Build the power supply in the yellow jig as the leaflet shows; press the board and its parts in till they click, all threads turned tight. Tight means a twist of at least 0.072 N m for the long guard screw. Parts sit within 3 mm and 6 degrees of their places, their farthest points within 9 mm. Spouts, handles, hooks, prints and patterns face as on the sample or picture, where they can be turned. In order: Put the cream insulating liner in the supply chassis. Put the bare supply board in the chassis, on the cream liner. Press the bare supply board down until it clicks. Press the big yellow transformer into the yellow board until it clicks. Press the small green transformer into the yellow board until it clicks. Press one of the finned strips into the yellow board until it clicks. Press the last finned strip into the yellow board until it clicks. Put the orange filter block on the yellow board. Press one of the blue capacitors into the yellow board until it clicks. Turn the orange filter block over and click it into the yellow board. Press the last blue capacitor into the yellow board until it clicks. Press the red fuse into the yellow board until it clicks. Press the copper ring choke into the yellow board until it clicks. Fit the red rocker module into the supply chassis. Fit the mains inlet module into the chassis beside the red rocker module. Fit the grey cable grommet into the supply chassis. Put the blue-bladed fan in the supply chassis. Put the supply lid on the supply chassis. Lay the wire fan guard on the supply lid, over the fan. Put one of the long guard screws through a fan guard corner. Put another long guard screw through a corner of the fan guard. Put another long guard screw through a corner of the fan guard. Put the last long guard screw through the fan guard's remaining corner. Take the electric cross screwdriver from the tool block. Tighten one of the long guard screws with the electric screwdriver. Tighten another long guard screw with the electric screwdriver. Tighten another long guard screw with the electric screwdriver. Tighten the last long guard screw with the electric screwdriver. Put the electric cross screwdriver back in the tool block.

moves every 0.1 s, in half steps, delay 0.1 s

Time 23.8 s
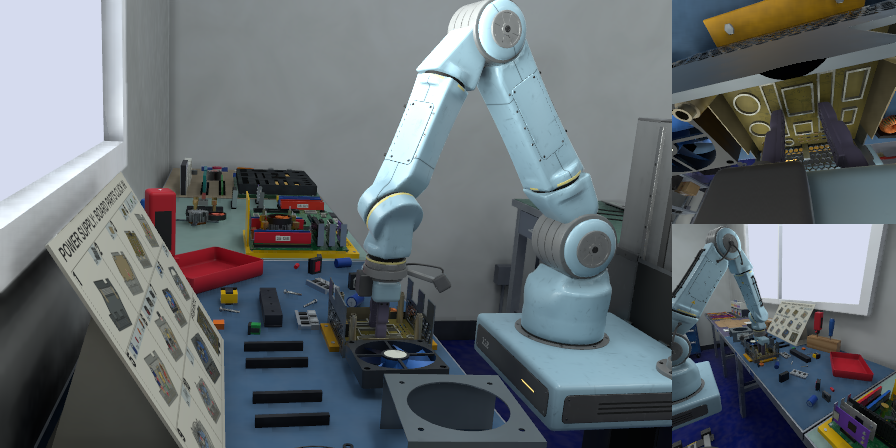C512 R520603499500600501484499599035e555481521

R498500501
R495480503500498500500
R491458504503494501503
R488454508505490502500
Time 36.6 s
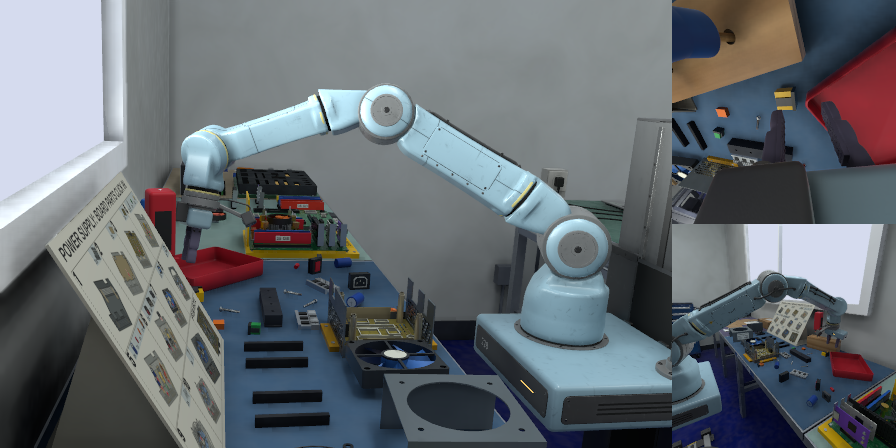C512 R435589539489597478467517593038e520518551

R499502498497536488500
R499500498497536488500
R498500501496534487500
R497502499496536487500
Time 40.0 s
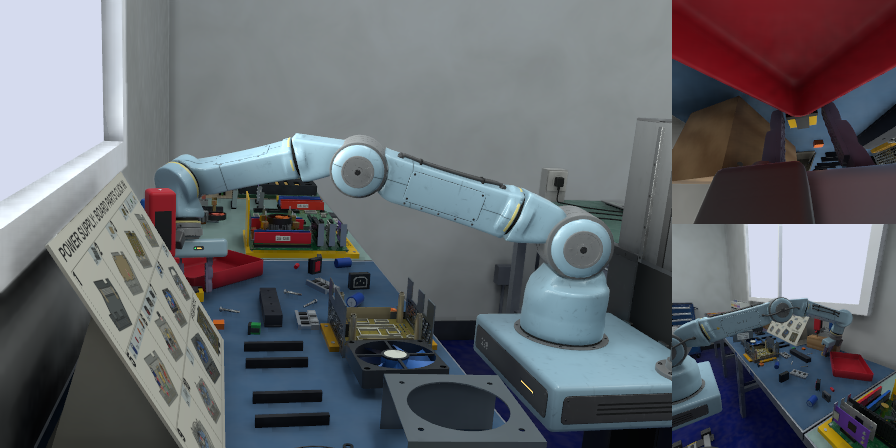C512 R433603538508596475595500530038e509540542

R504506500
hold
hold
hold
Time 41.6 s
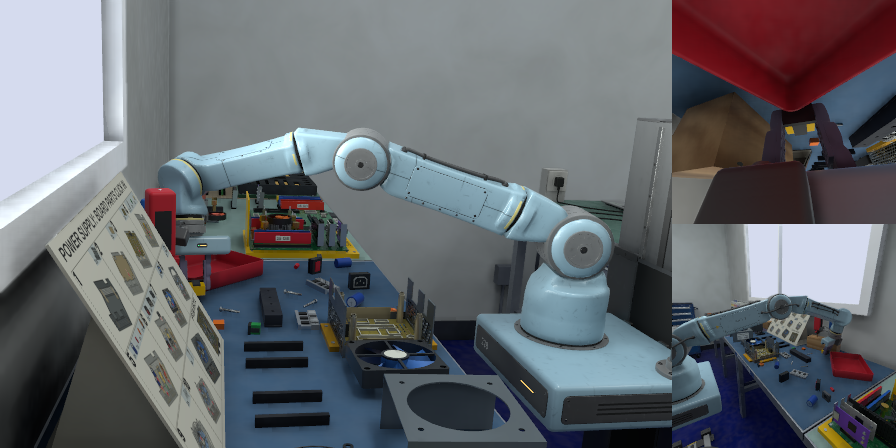C512 R435601538508597475595500532028e510536542

R512492503500488500500
R519496502500486500500
R518500500500486500500
R516504501500486500500
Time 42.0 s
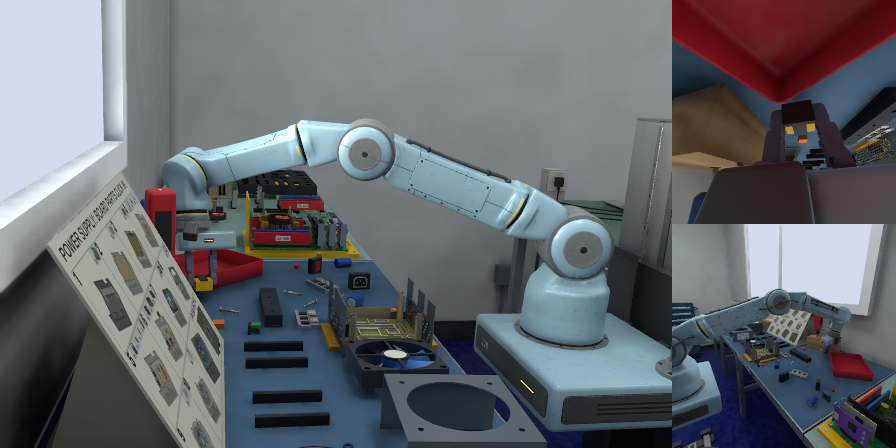C512 R438599538510596476592500540028e512532542

R512506501501488497500
R512506501501492497500
R515510499500488500500
R518516500498486501500
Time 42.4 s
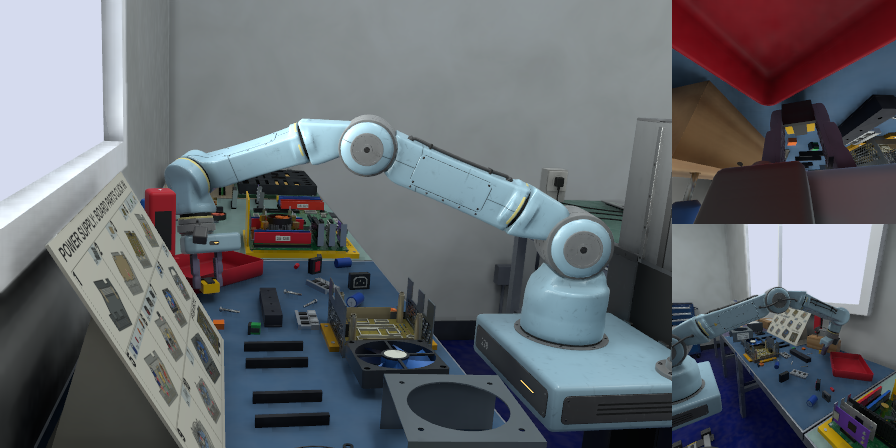C512 R441601538513596477588499548028e513530542

R512518501500490500500
R503520501
R500512500
hold
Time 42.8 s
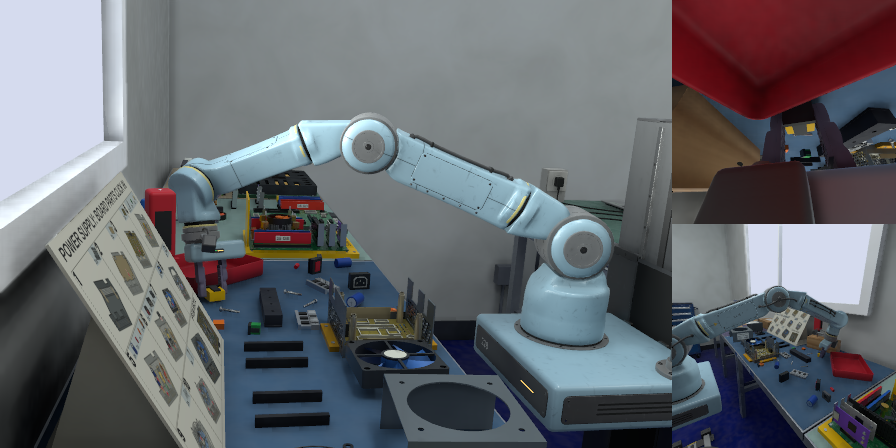C512 R443605539514596478585500553028e513529542

hold
R500500500500500500510
R500500500500500500507
hold
hold
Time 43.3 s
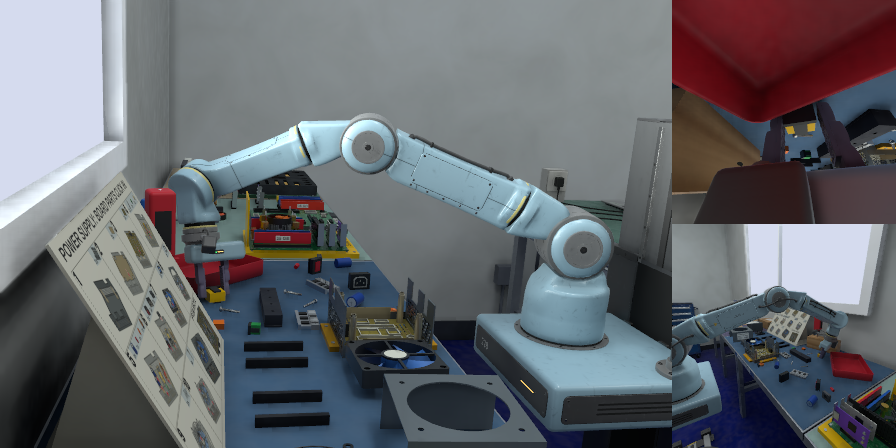C512 R443605539514596478585500553038e513529542

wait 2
R499500498
R496496497
R496474497504500503500
R499450498507500505503
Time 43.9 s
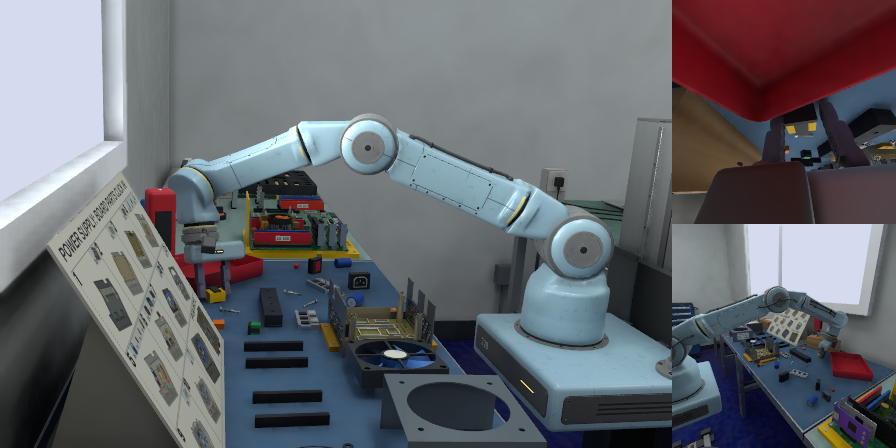C512 R443605538514596478585500553036e513530542

R501446497517500512500
R502458499528500517500
R502472495532500520500
R503478496533500522500
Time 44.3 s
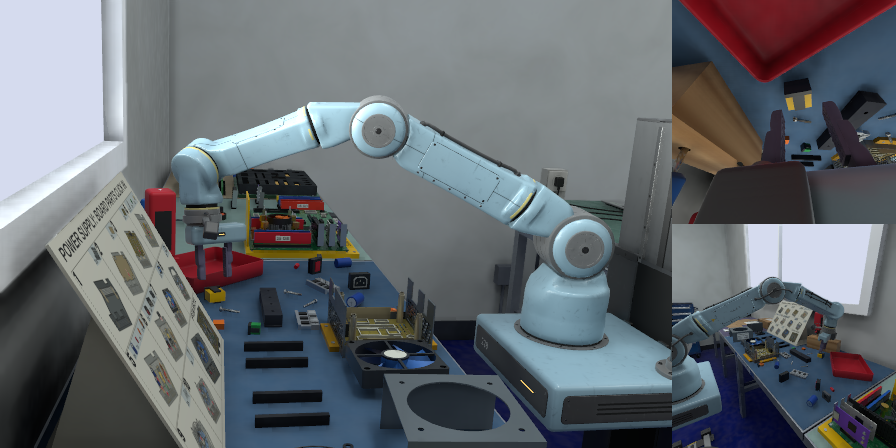C512 R443595538507599490585500553039e517520536

R503484496533500522500
R503482496533502522500
R501482497533502522500
R501482497534500519500
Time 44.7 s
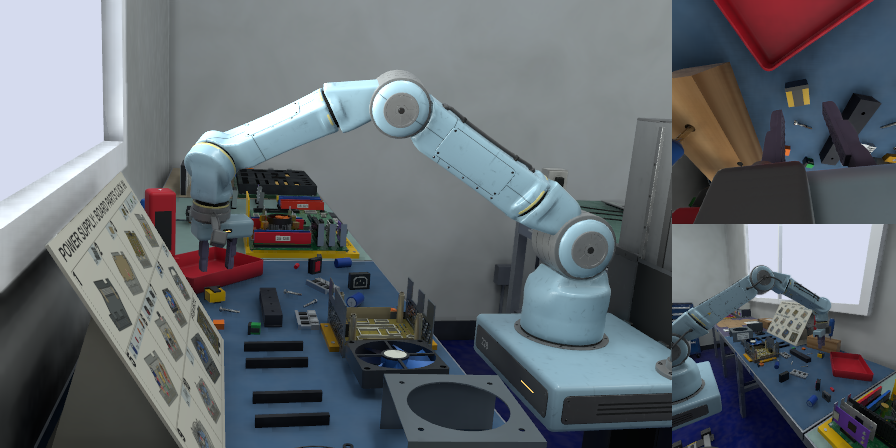C512 R443591537491599515585500552039e524510524

R502482495534500519500
R502482495531500518500
R503486496523500515500
R502490499517500512500
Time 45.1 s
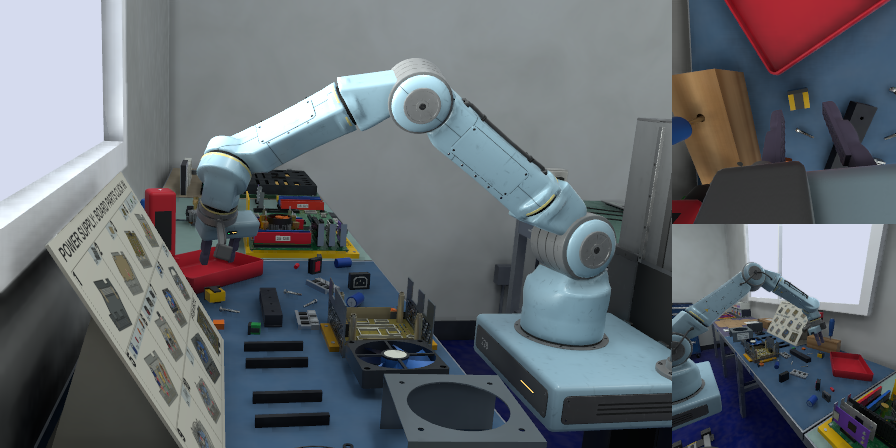C512 R444587537477590538585499553039e529507511

R500494500510500506500
hold
hold
hold
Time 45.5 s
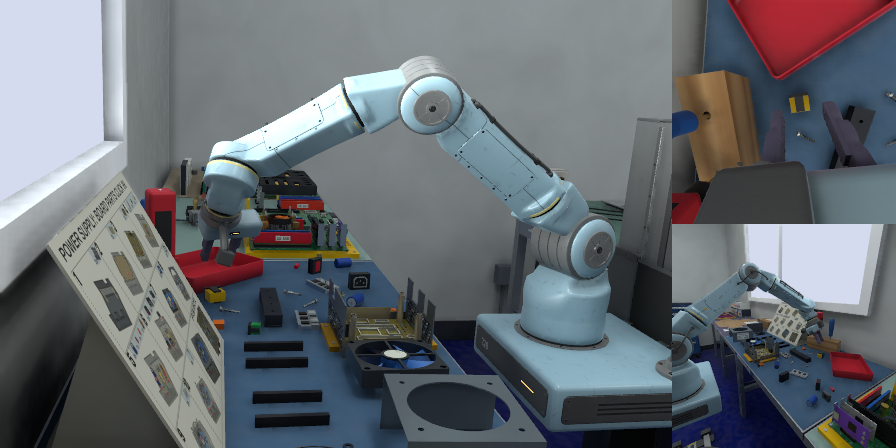C512 R444585536473585545585500553039e531507506

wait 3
R500520500500502500500
R501542502500504500500
R500556500
R500556500e483524497
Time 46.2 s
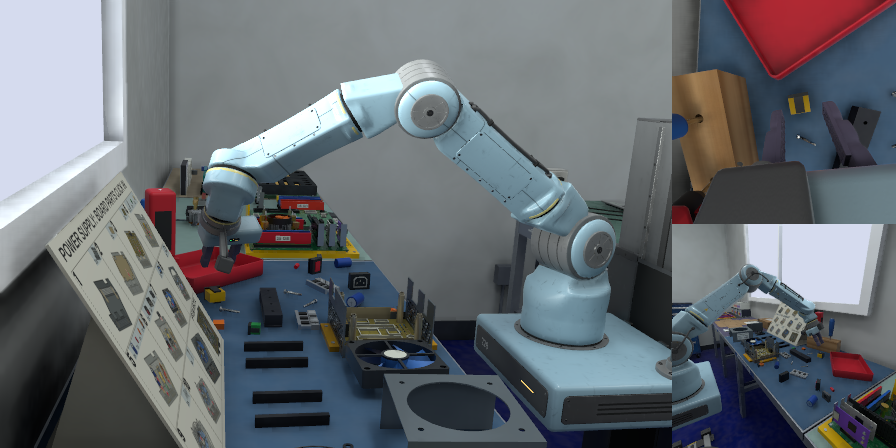C512 R444589537474585545586499551039e530509505

R500554500
R501552502
R500540500
R500526500
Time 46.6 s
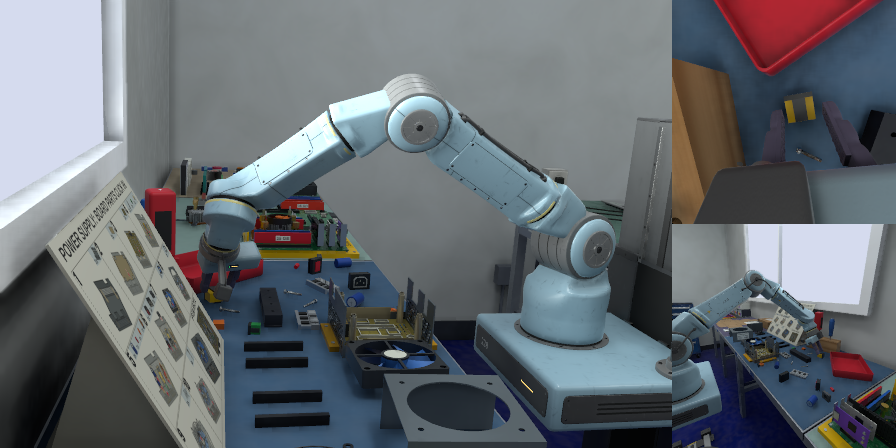C512 R444601537474585545586499551039e526514504

R503512501
R505504502
hold
hold
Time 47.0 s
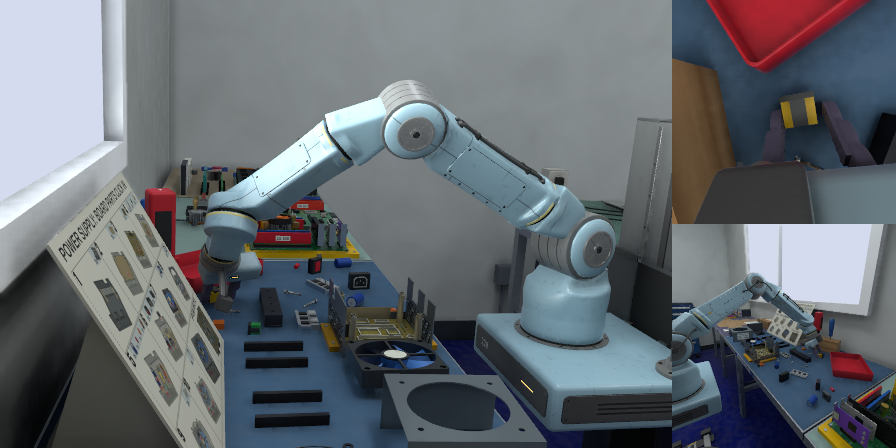C512 R444605537474585545586499551039e526516504

R500500500500500500461
hold
hold
hold
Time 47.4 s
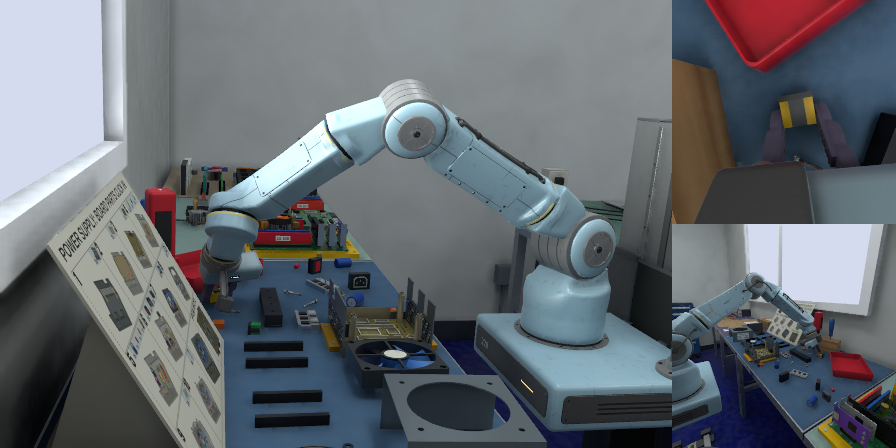C512 R445605537474585545586499551030e526516504

hold
hold
hold
hold
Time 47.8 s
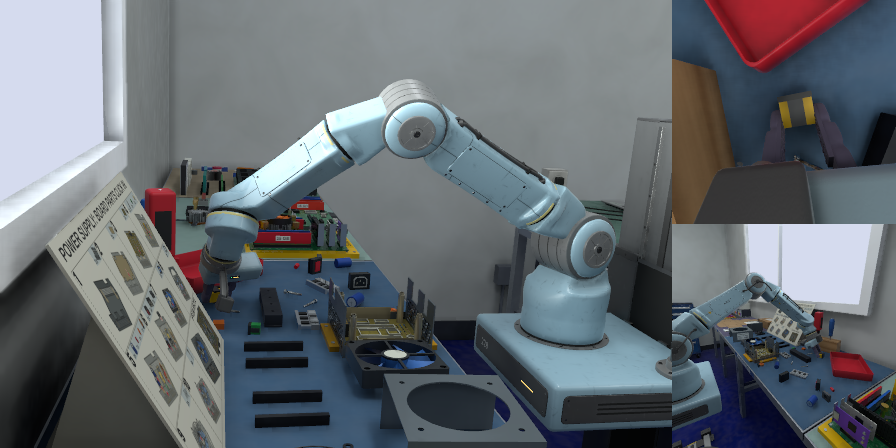C512 R445605537474585545586499551028e526516504

R504486494493500499500
R508474485485502496500
R512472479478504495500
R514480469472504493500
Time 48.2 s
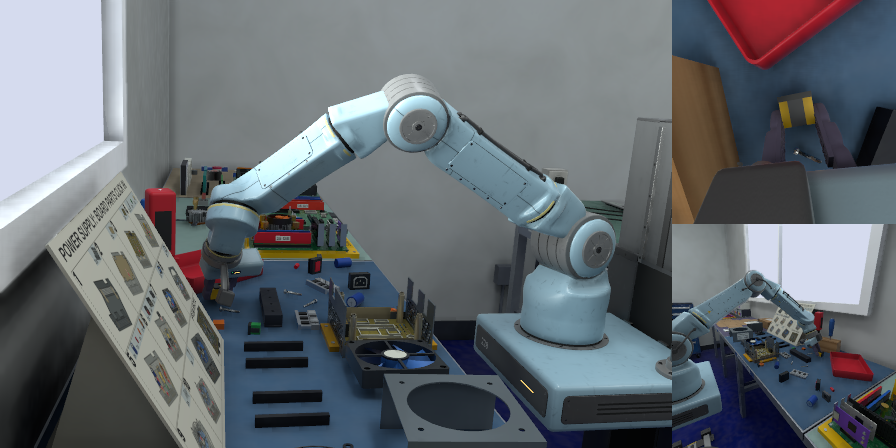C512 R445602535475588541586501551028e527513506

R517482467467504492500
R518482464464506491500
R518484464466506490500
R517486463466506490500
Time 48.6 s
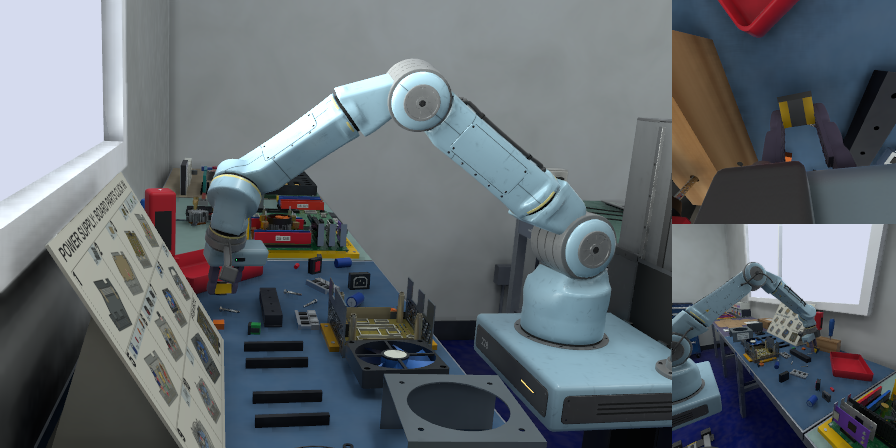C512 R449598528481596520589508546028e529506516

R517488463464506491500
R518490464463506489500
R518492464465504488500
R516494464465504488500
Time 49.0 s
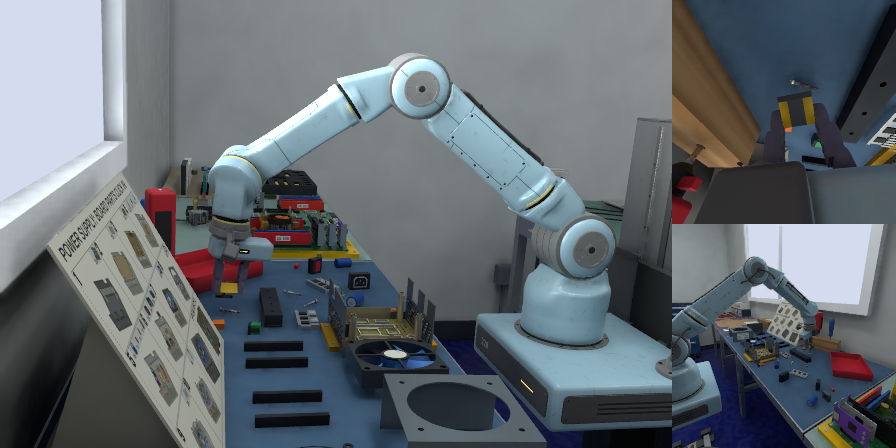C512 R453595520488599495591513538028e529503525

R517494463465506488500
R518496464467506487500
R518494464467506487500
R518494464464506486500
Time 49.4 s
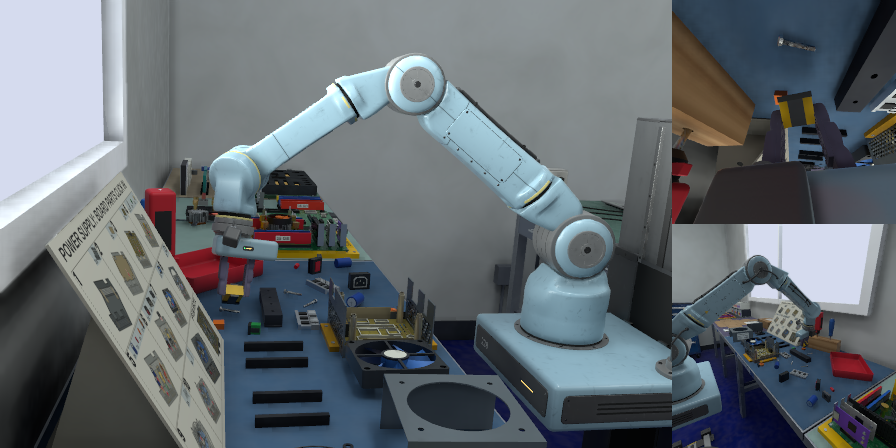C512 R456594512495596471594514531028e528503533

R518496464466504485500
R518498464466504485500
R518498464466504485500
R518498464466504485500
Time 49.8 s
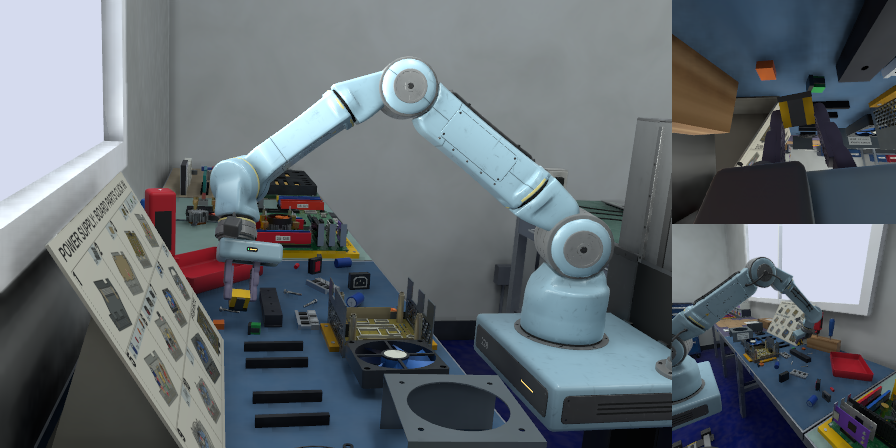C512 R460593504503585448596512524028e527505540

R518502464468504484500e484526536
R517506465467504483500
R516510468467504483500
R515518471471502485500
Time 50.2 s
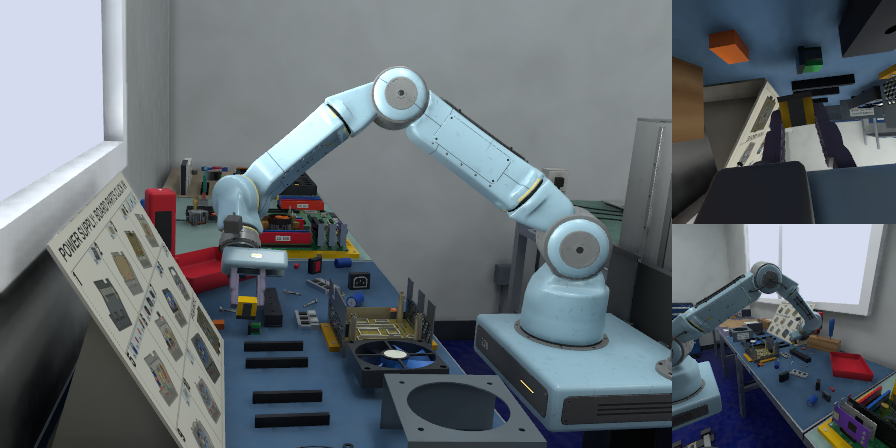C512 R464593496509569428598506518028e524511547

R513522476477502489500
R509524482482502491500
R506514490
hold
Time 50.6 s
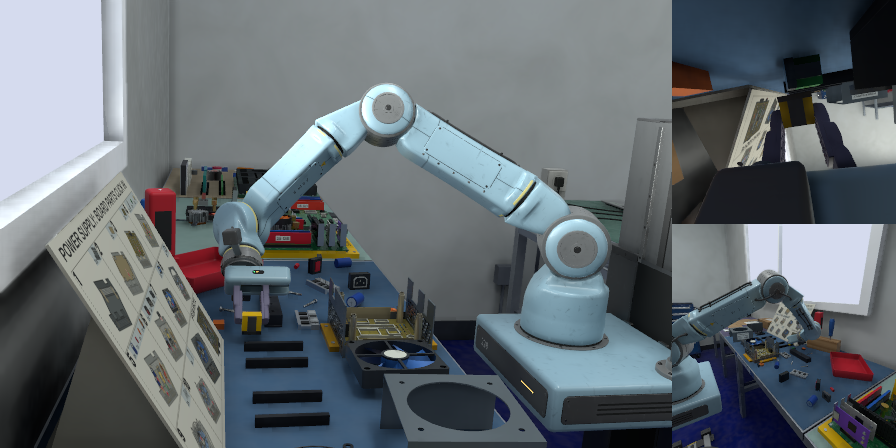C512 R466597491513555417599501516028e520518552

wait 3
R500500500
hold
hold
R500508500
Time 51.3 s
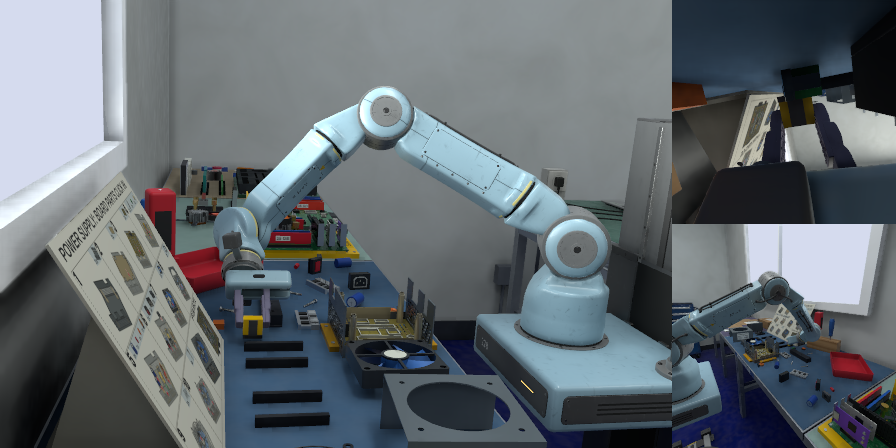C512 R466598490513553416599500516028e519519552

R500514500
R500516500
R500514500500500500510
R500508500500500500509
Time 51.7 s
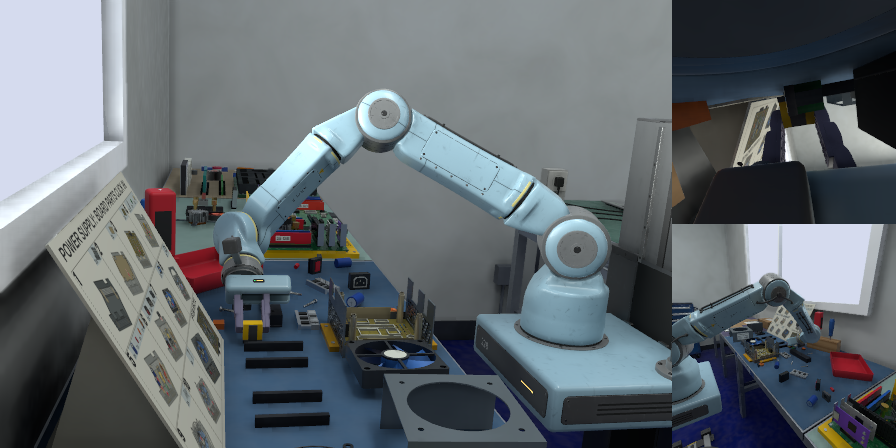C512 R466601490513553416599500516028e519520552

hold
hold
hold
R496500500
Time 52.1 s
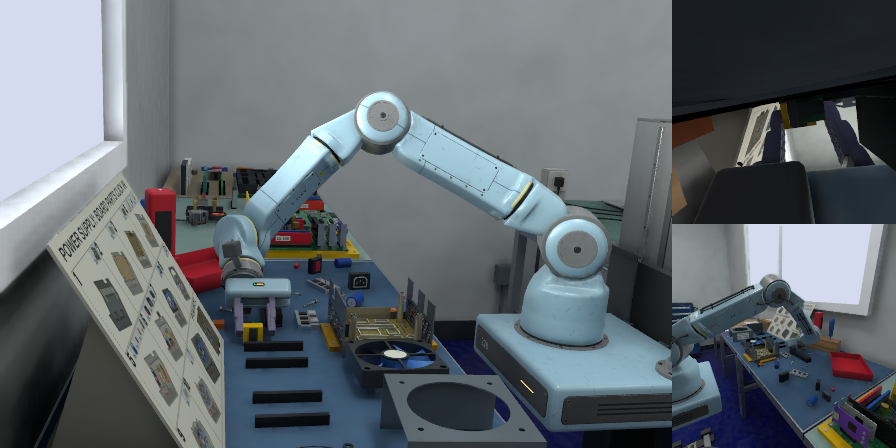C512 R466602490513553416599500516038e518521552

R493498499
R495500498509500500500
R500500500520500504500
R500500500528500507500
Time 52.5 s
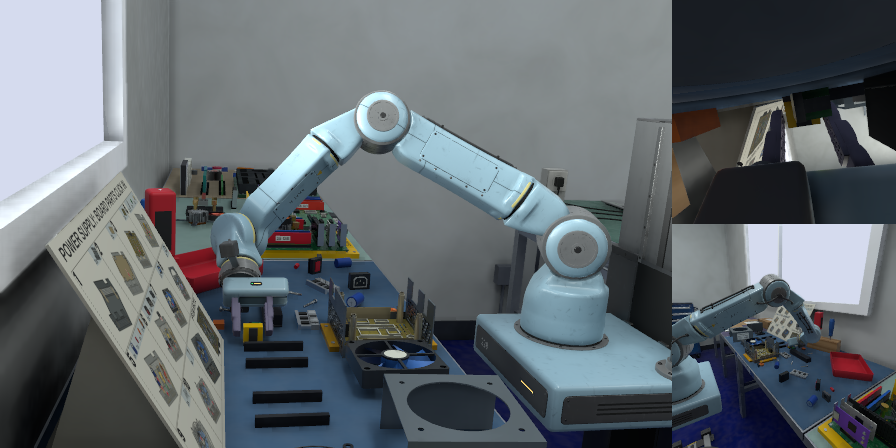C512 R465602490513557419599499516038e518521551

R501500502534500506500
R500502500538500506500
R500502500538500506500
R499502503539500508500
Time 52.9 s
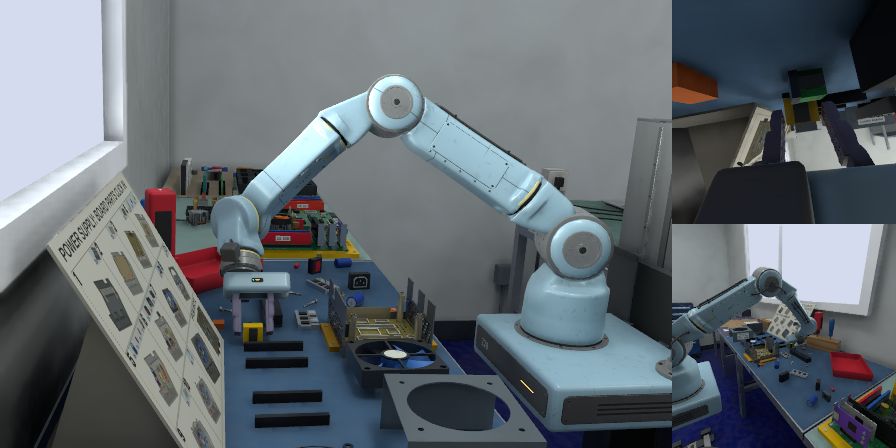C512 R466602490511576436599499516038e522513541

R499500503537500508500
R501500502539502508500
R501502502538502506500
R500500500538500506500
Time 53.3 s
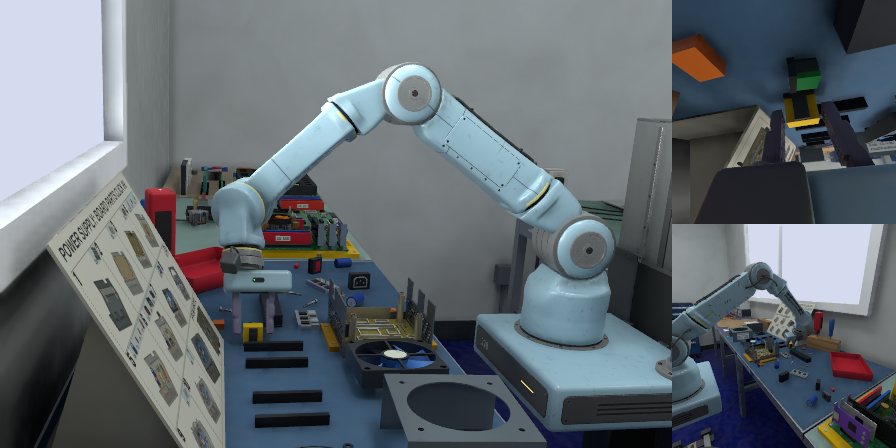C512 R466602491507592460599500516038e526507526

R499502503538500506500
R500502500537500507500
R498500501535500508500
R498500501529500506500
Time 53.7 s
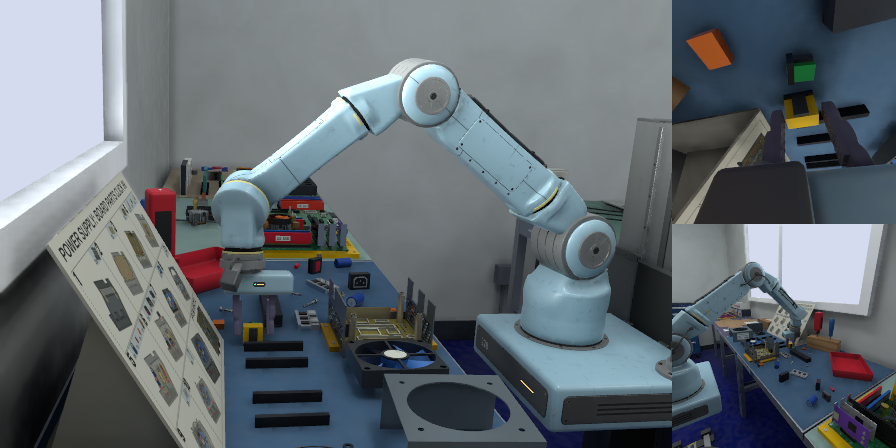C512 R465602491503599487599499516038e530506512

R501500502521500503500
R504500503512500501500
R505500502
hold
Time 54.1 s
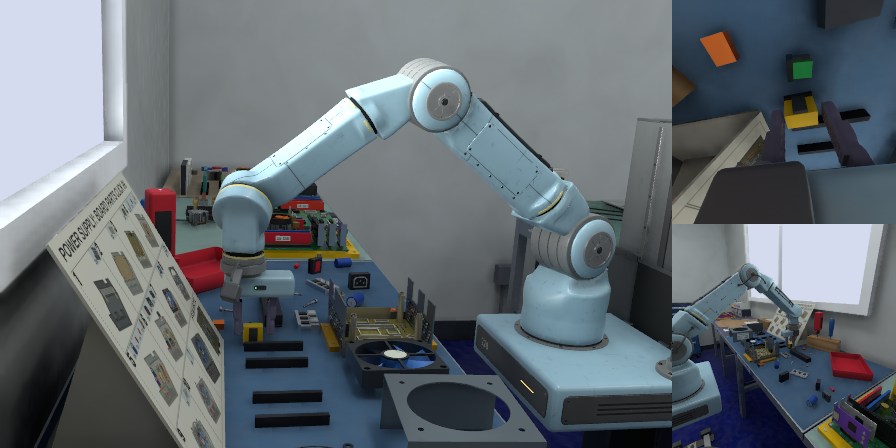C512 R466602492501600500599499516038e533506504

hold
R502500499500500500462
hold
R500500500
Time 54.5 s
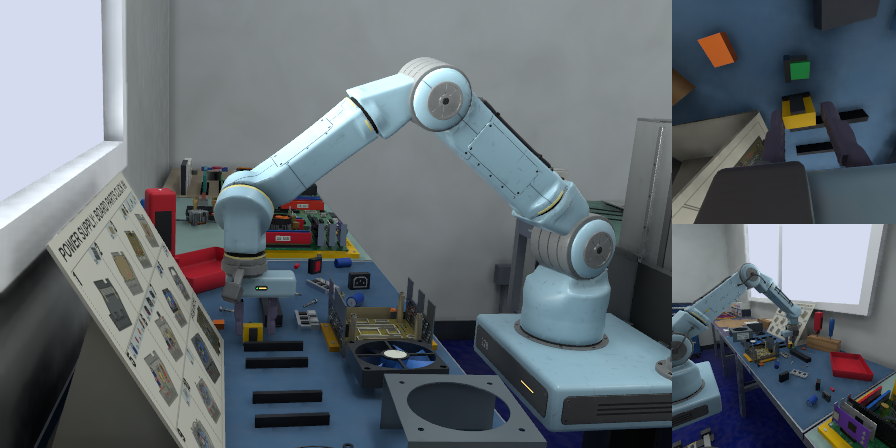C512 R466602492501600500599499516033e533506504

hold
hold
hold
hold
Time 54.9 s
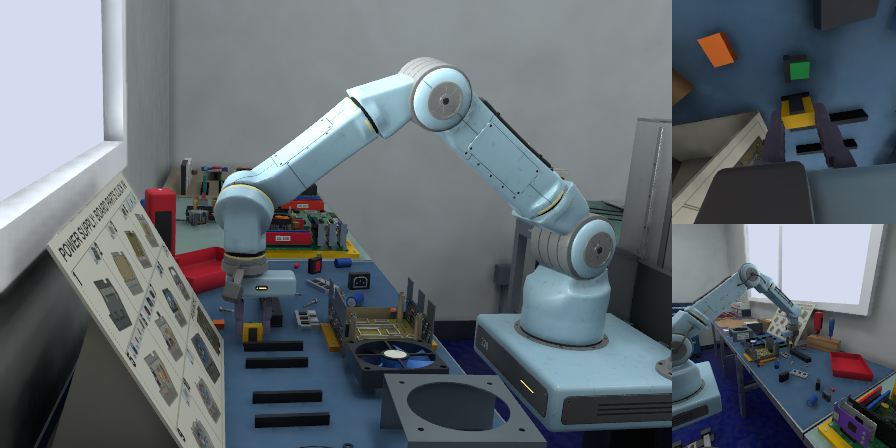C512 R466602492501600500599499516029e533506504

hold
R514478502
R530456508
R555438513
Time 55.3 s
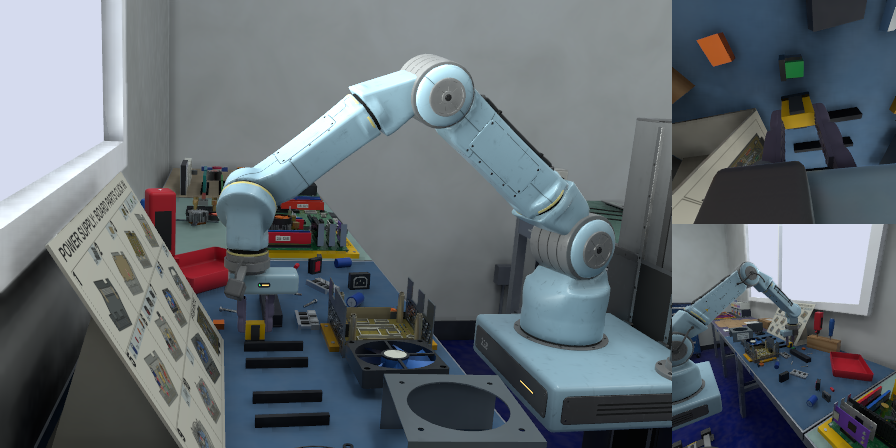C512 R468599492501600500599499516028e534505504

R571436519
R584434522
R588434522
R584444522
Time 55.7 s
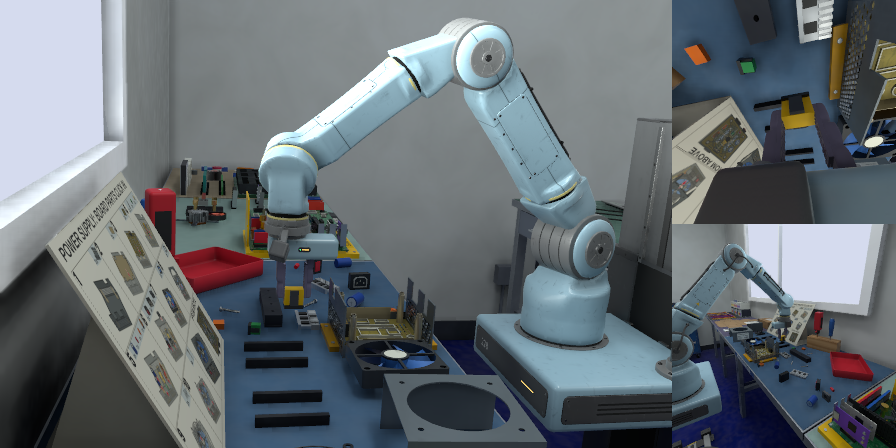C512 R484585496500600500599500516028e548490507

R571458519
R551474513
R535488508
R532502507
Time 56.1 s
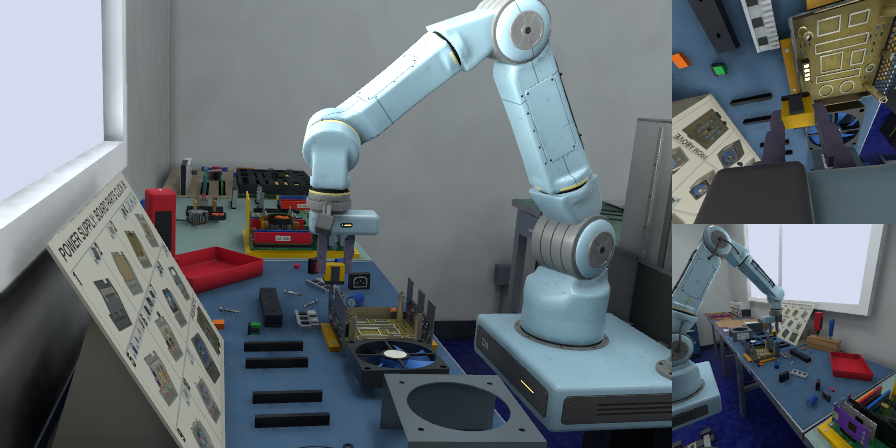C512 R498577499500600500599500516028e562480512

R535510508
R528512507
R521518506
R521530506
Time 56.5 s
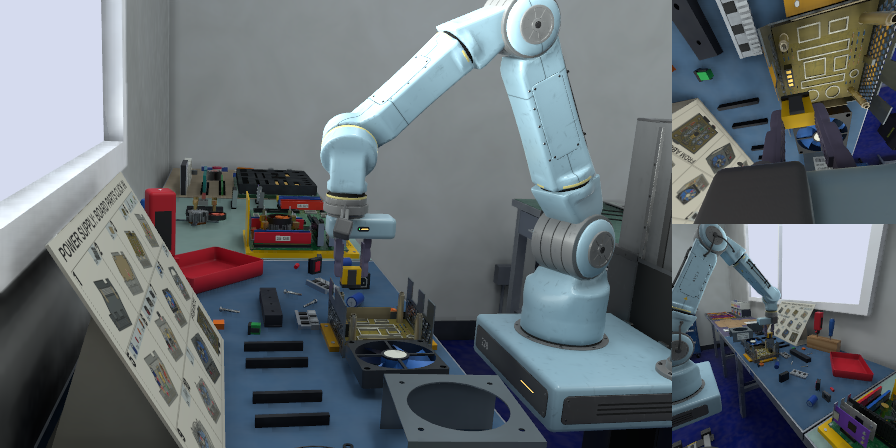C512 R504580500501600500599499516028e566477513

R526540507
R525536506500502500500
R518528505
R517532503
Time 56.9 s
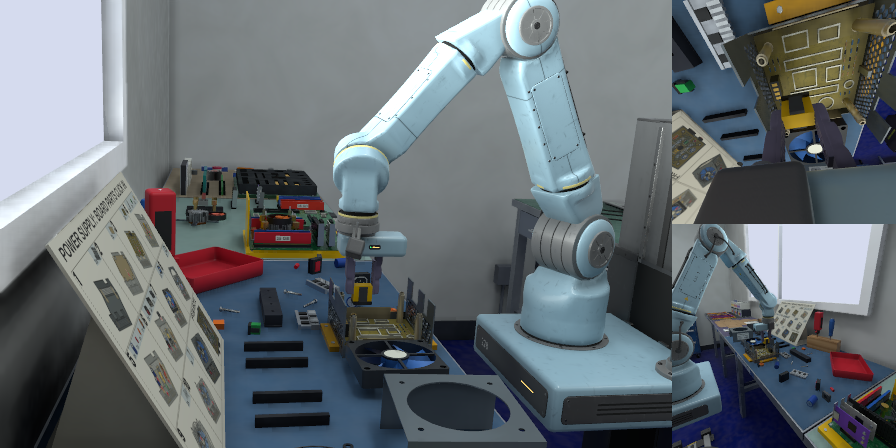C512 R509587501500600500599500515028e566478513

R518540505
R515542504
R511540504
R505526502
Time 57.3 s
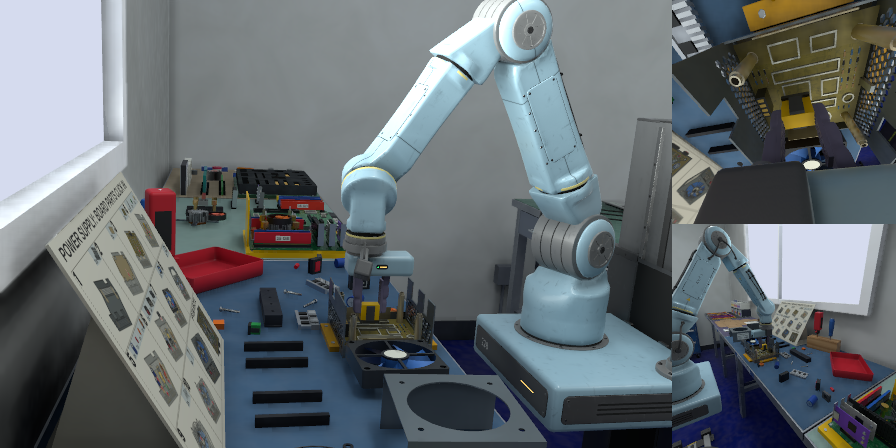C512 R512595502501600500599499515028e563480511

R503508501
hold
R500500500
hold
hold
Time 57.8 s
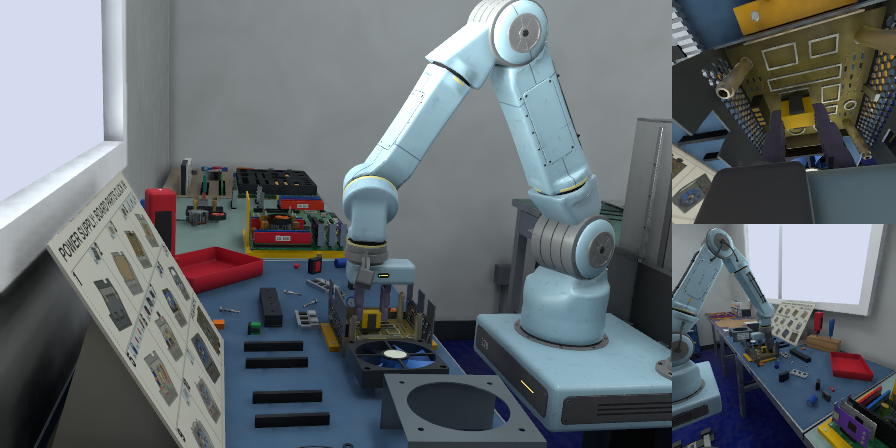C512 R513598502501600500599499515028e561481511

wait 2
R500504500
R499510498
R499512498
R500508500
R500504500
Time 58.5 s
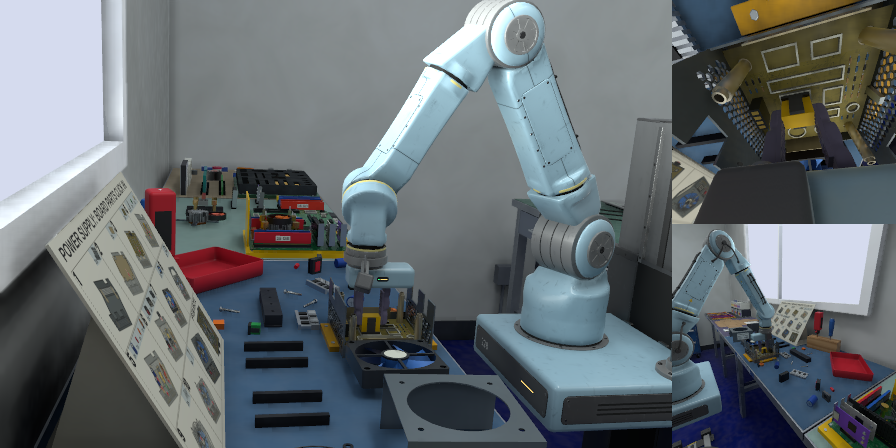C512 R513599502501600501599499515028e559482510

hold
hold
R500510500
R500514500
R500520500
R500524500
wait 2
R500530500
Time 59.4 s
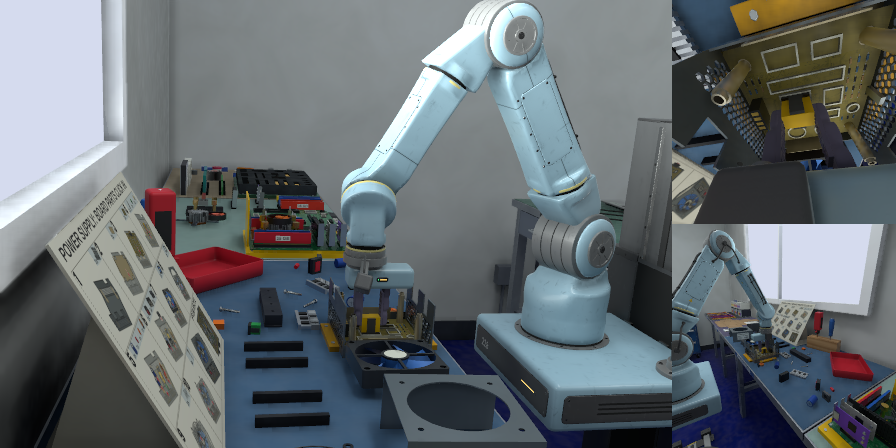C512 R513600502501600500599499515028e559482510

R500534500
hold
hold
R499518498
R499506498500500500510
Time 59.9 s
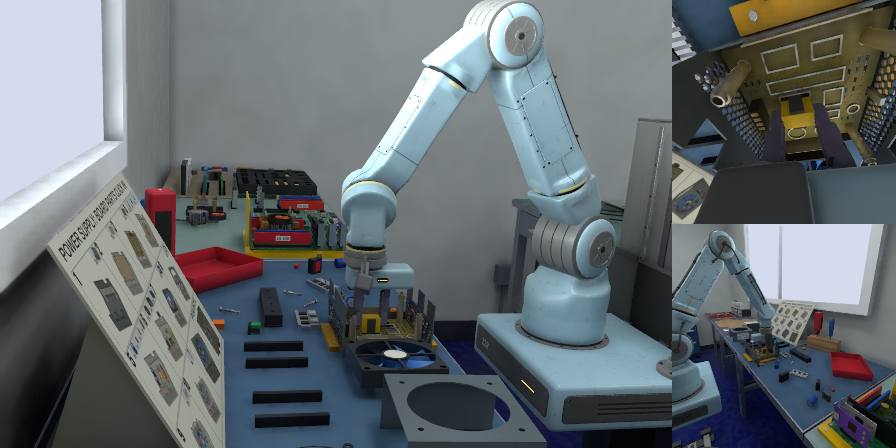C512 R513600502501600500599499515028e559482510

R499502498500500500506
hold
R500500500
hold
hold
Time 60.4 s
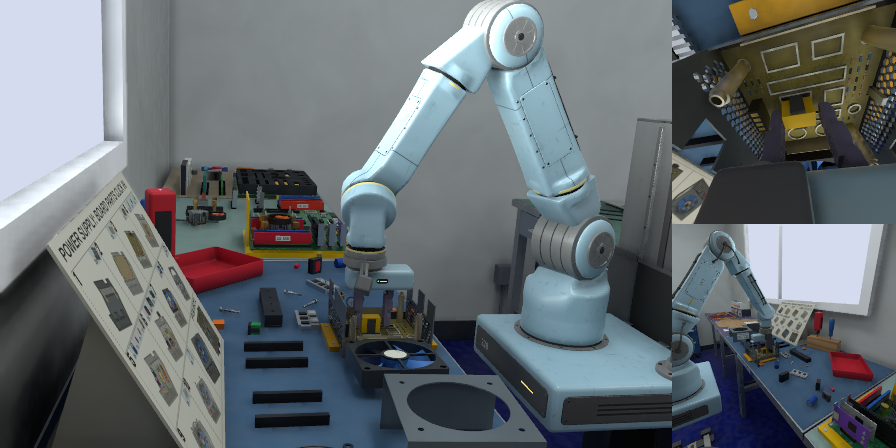C512 R513600502501600500599499515035e559482510

R497500499
R496498500
R497488499
R500476500
R500462500
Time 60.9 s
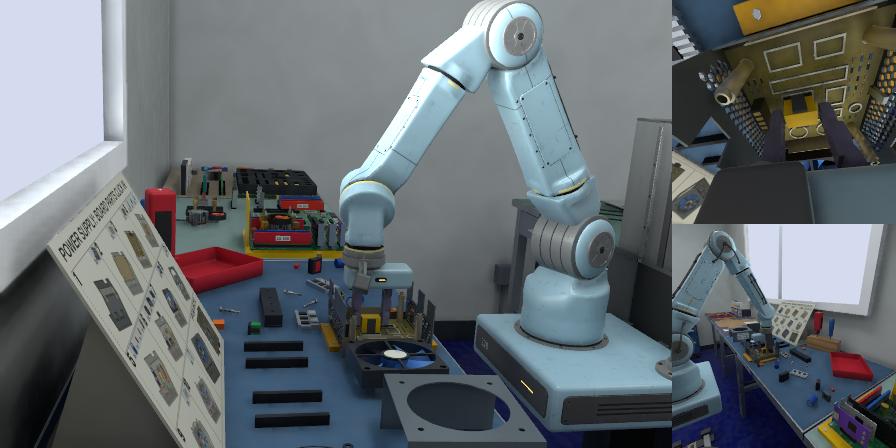C512 R512599502501600500599499515035e559482510

R498454501
R489448501
R482450500500502500493
R479462499
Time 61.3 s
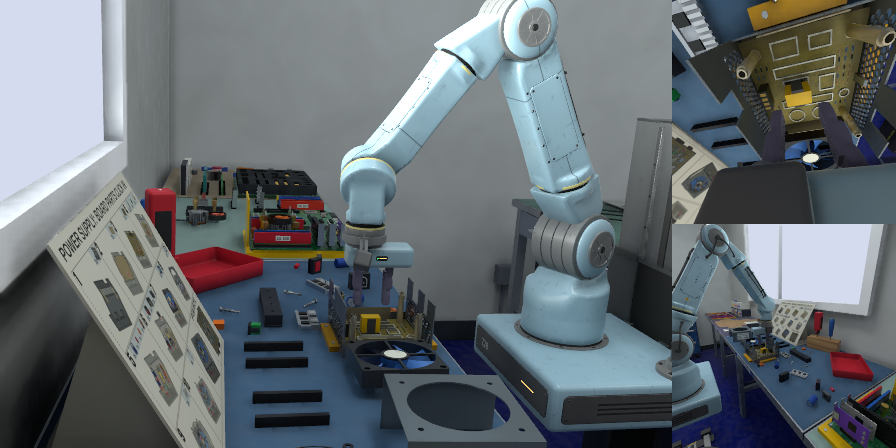C512 R511589502501600500599499515035e565478512

R482478500
R471482501500502500500
R460480500500504500500
R451486499500504500500e472512502
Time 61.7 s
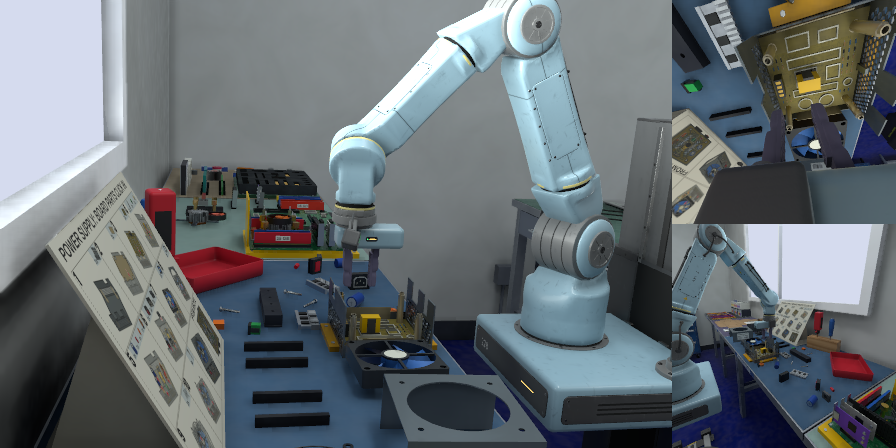C512 R506583502501600500599499513028e566478513

R452496501500504500500
R459500502
R469502500500502500500
R462508499499502503500
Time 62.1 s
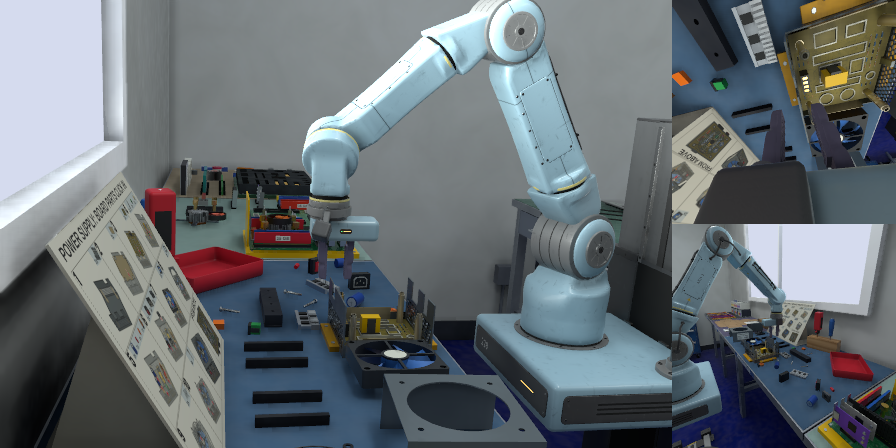C512 R496581502502600500599498511028e560480513

R445518500501504502500
R428534499500506500500
R417546498500506500500
R415556499500506500500
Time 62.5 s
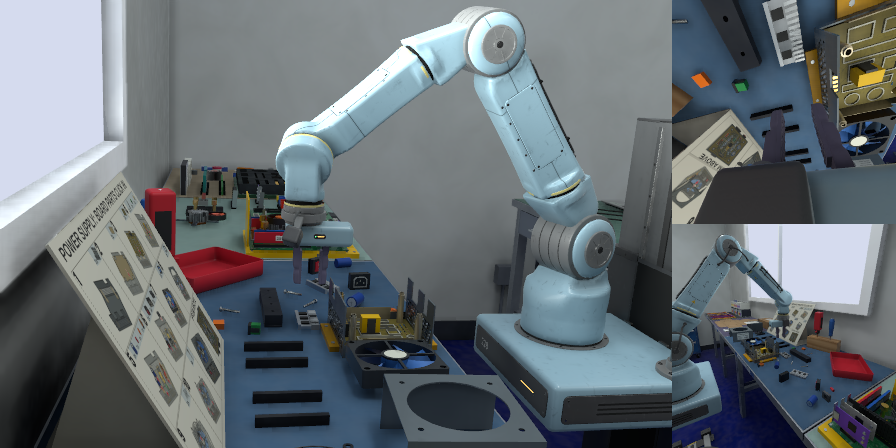C512 R485585502501600500600499508028e551487511

R424556499498506501500
R440550500
R458536500501504502500
R479518499501502502500
